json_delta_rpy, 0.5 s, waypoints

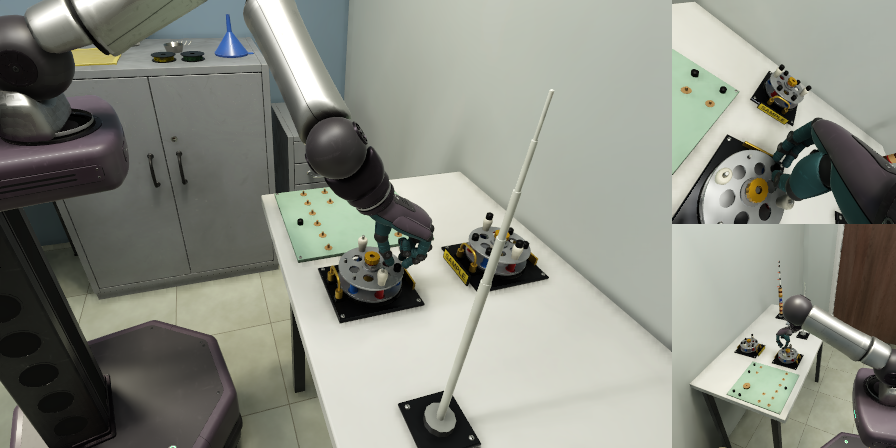R 499 -372 69, 0 0 -100, 95 -30 0, 10, tips 15 34 124, 24 59 126, 6 59 125, -10 41 65, -21 39 58. Base. Camera 151 -760 486, 42 71 -57, 87 -48 4

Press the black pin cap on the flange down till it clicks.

{"arm": {"position": {"x": 0.7, "y": -0.2, "z": 4.7}, "rotation": {"roll": 0.0, "pitch": 0.1, "yaw": 0.1}, "grip": 0.00, "thumb": {"thumb_x": 0.1, "thumb_y": 7.4, "thumb_z": 0.1}, "index": {"index_x": -0.5, "index_y": -7.9, "index_z": 0.0}, "middle": {"middle_x": 0.0, "middle_y": -8.4, "middle_z": 0.0}, "ring": {"ring_x": -0.1, "ring_y": -0.3, "ring_z": 1.3}, "little": {"little_x": 0.5, "little_y": -0.3, "little_z": 1.1}}, "base": {"forward": 0.1, "left": 0.0, "turn_left": 0.0}}
